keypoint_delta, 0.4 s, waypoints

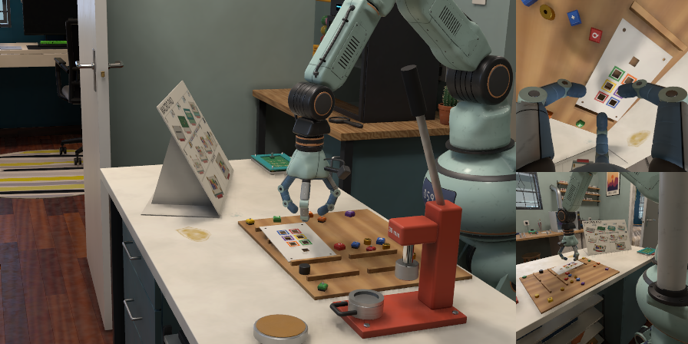R 118 524 1573, 0 100 1, -94 1 -34, 50, tips 0 -33 134, 29 17 134, -29 17 134. Base. Camera 590, 1 26 96, 100 -2 0

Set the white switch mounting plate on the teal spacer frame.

R507549490496498522488498518t500501500i500500500m501500500
